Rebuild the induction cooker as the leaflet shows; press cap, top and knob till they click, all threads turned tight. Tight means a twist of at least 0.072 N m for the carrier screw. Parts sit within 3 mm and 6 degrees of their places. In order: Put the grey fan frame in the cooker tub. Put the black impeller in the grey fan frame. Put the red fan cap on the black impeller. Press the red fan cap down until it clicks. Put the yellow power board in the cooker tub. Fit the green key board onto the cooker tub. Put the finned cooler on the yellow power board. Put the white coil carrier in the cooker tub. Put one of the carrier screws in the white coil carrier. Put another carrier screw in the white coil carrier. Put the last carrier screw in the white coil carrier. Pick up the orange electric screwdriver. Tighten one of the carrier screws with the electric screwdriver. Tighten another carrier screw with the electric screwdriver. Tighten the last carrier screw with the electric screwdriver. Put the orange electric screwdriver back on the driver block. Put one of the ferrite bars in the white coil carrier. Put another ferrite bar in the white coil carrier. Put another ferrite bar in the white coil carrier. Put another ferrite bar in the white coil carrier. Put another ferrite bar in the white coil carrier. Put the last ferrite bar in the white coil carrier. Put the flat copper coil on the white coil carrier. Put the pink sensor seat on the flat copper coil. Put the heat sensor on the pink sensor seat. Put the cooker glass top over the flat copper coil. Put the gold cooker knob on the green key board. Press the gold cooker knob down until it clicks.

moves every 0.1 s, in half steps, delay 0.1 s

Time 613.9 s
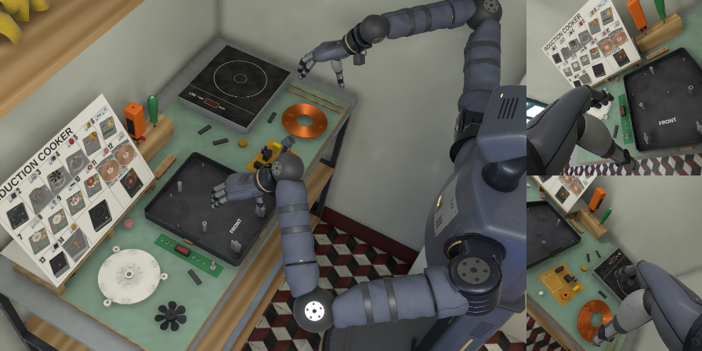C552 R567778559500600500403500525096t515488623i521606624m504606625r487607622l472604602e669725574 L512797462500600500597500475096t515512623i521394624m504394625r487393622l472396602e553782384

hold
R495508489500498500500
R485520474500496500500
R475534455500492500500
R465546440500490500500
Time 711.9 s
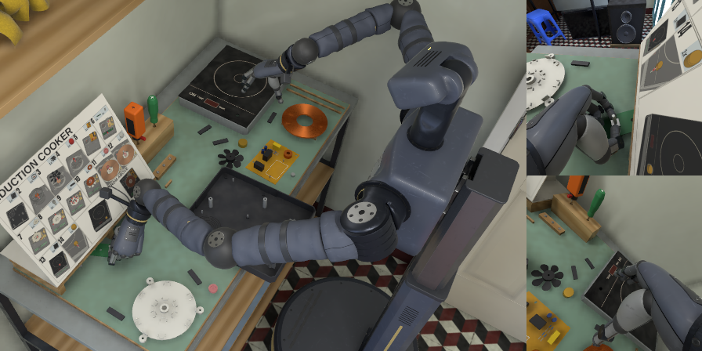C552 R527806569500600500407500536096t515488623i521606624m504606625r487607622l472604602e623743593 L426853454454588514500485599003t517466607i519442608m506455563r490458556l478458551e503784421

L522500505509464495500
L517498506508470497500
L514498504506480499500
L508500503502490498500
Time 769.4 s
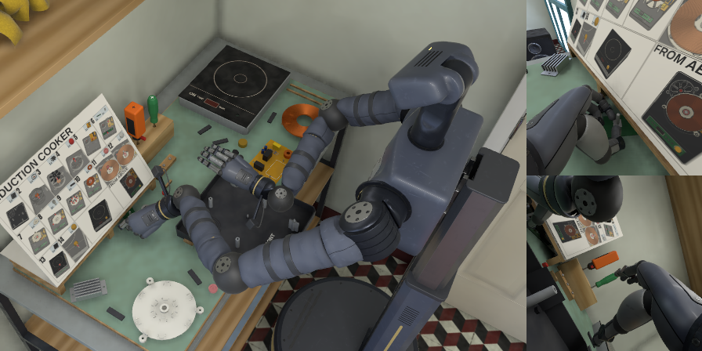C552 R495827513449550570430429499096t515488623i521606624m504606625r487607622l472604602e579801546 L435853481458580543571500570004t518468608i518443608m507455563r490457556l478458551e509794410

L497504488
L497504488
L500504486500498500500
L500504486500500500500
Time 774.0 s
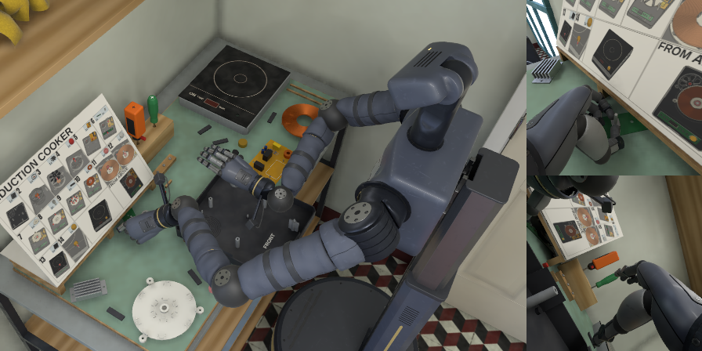C552 R495827513449550570430429498096t515488623i521606624m504606625r487607622l472604602e579801546 L437853479465580548581500559003t518467606i518442608m506456565r490459557l478459552e509793401

L515502514500488502500m500499499r500499499l500499499
L506500515t500495497i501507496
L500500514498502502500t501494496i502508495r500499499
L497500508498510504500t500495497i501507496m500499499r499499499
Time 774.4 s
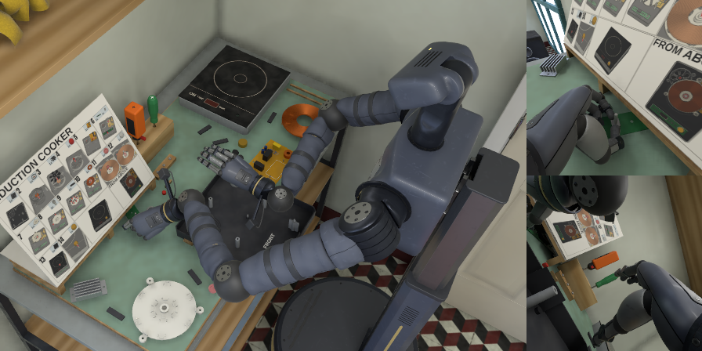C552 R495827513449550570430429498096t515488623i521606624m504606625r487607622l472604602e579801546 L439853482461580546577501564003t518467606i518442608m506456563r490458556l478458551e509795405

L498500502498520504500t500496498i501506497
L500500498498528504500e494484469
L500500500498530502500t499496497
L498500500500524502500t499494497i501508497
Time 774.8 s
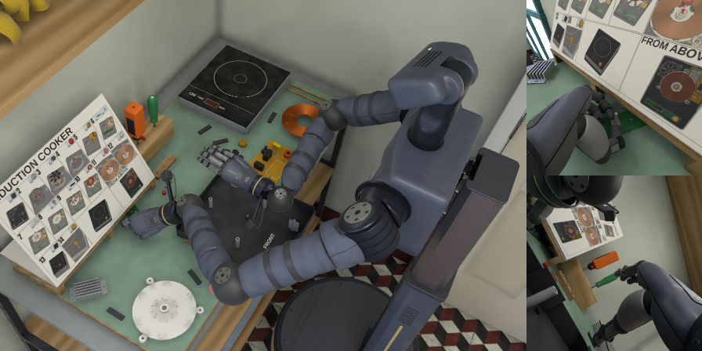C552 R495827513449550570430429498096t515488623i521606624m504606625r487607622l472604602e579801546 L439853482465580549584504554003t519467606i518442607m506455562r490457556l478458551e509793402

L500500500500514502500
Lt499492496i502509496
L502500500500502500500t499490494i502511494
Lt499488493i502512493
Lt499487492i503513492
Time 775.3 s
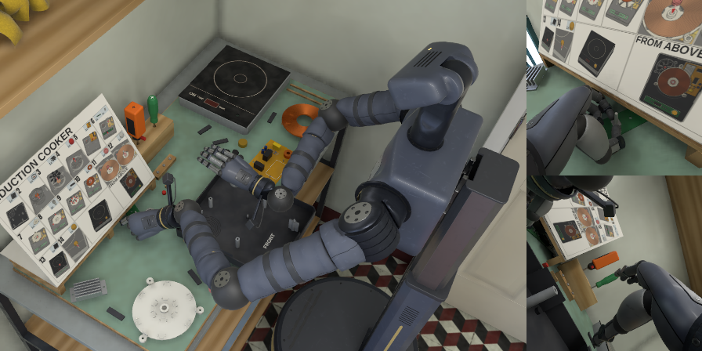C552 R495827513449550570430429498096t515488623i521606624m504606625r487607622l472604602e579801546 L439853482470580552590505544004t519467607i518442608m506455562r489457556l478458551e508792399

L502500498500504500500t499484491i503515491
L503500492500506500500
L506500487500508500500
L506502483500510500500
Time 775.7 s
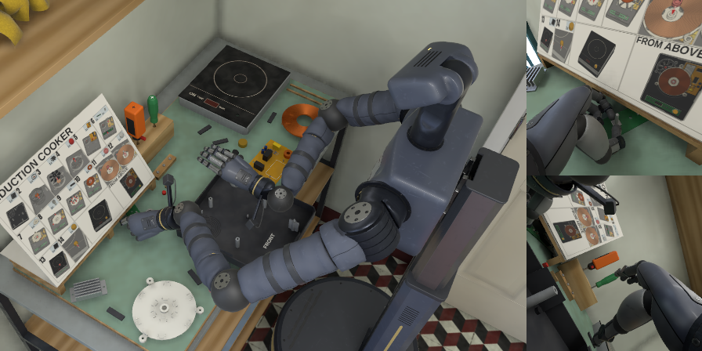C552 R495827513449550570430429498096t515488623i521606624m504606625r487607622l472604602e579801546 L439853482471580553591505542004t519467607i519443608m506455562r489457556l478458551e508791398

L506502483500512500500
L504502482500512500500
L504502482500512500500
L504502482500512500500
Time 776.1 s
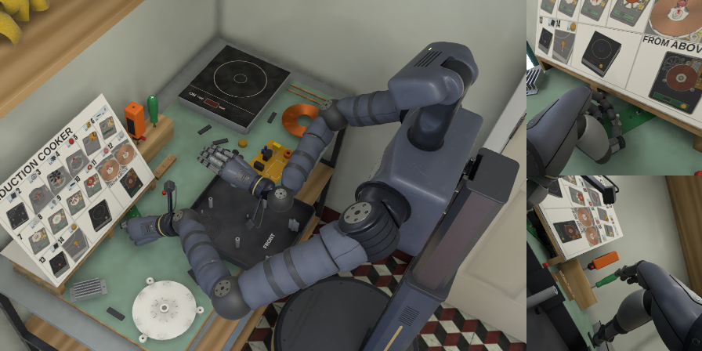C552 R495827513449550570430429498096t515488623i521606624m504606625r487607622l472604602e579801546 L440853478476580555594505535004t519467607i519443608m506455562r489457556l478458551e509790392

L504502480500512500500
L505502478500514500500
L505502478500516500500
L505502478500516500500
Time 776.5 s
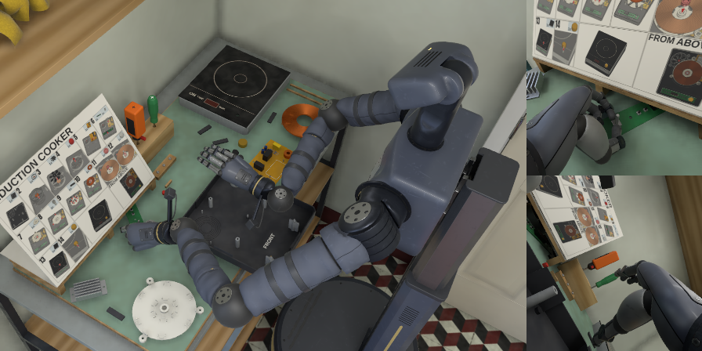C552 R495827513449550570430429498096t515488623i521606624m504606625r487607622l472604602e579801546 L441853474481580557596504526004t519467607i519443608m506455562r489457556l478458551e509788387

L507502477500514500500
L507502477500514500500
L507502475500516502500
L509502475500516502500
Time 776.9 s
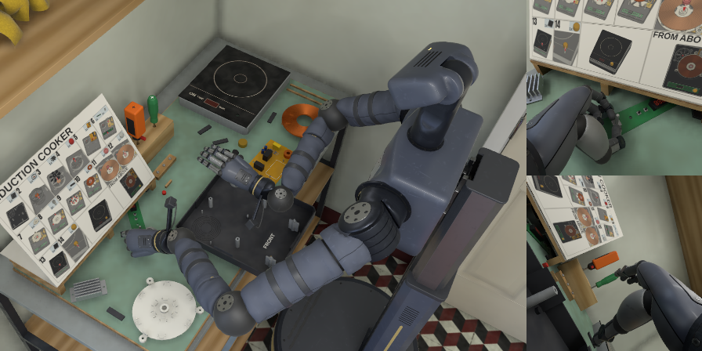C552 R495827513449550570430429498096t515488623i521606624m504606625r487607622l472604602e579801546 L443853469487580559599504517003t519467607i519443608m506455562r489457556l478458551e510785381

L511502475498514500500
L511502475500512498500
L511502475500512498500
L515502476500510498500
